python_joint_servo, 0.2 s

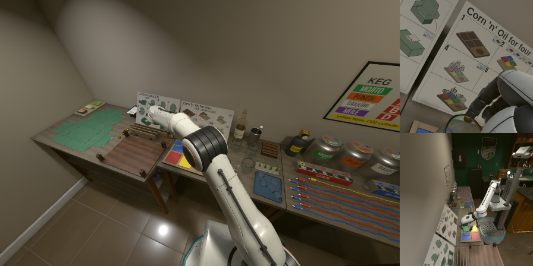R joints -49 48 65 -61 72 69, 637 486 156, 0 -2 -100, 93 -37 0, 45, tips 22 21 177, 21 110 178, 9 64 89, -14 61 79, -31 60 72. Torso joints 565. Base. Camera 22 179 816, 70 17 -69, 24 -97 0
arm.servo_j([-0.860, 0.838, 1.134, -1.064, 1.255, 1.210])
arm.gripper.move(0.045)
arm.move_thumb(0.022, 0.021, 0.177)
arm.move_index(0.021, 0.110, 0.178)
arm.move_middle(0.009, 0.064, 0.089)
arm.move_ring(-0.014, 0.061, 0.079)
arm.move_little(-0.031, 0.060, 0.072)
torso.move(0.565)
base.move(0.000, 0.000, 0.000)

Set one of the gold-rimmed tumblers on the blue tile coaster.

arm.servo_j([-0.858, 0.856, 1.151, -1.060, 1.204, 1.255])
arm.gripper.move(0.030)
arm.move_thumb(0.023, 0.048, 0.172)
arm.move_index(0.024, 0.084, 0.174)
arm.move_middle(0.009, 0.065, 0.089)
arm.move_ring(-0.014, 0.062, 0.079)
arm.move_little(-0.030, 0.059, 0.073)
